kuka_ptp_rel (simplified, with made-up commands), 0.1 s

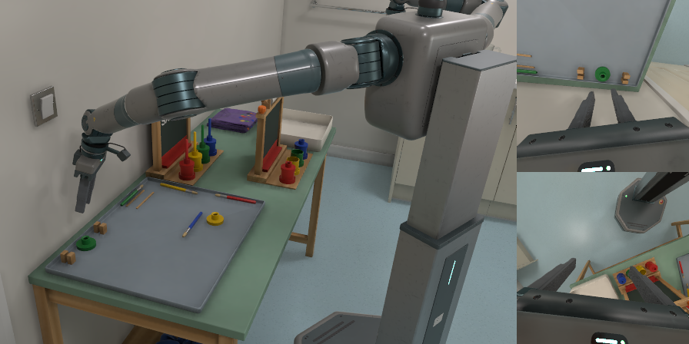R joints 105 75 -92 131 -79 97 -123, 423 -384 1190, 1 0 -100, 0 100 0, 128. L joints 73 72 -101 68 83 -52 50, 564 749 908, 17 19 -97, -75 66 0, 40. Torso joints 851. Base. Camera -676 1199 1671, 66 -59 -46, -64 -76 6

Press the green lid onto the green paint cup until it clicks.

L: PTP_REL {A1 -2.06, A2 -1.21, A3 0.18, A4 -1.86, A5 0.69, A6 1.84, A7 -0.49}
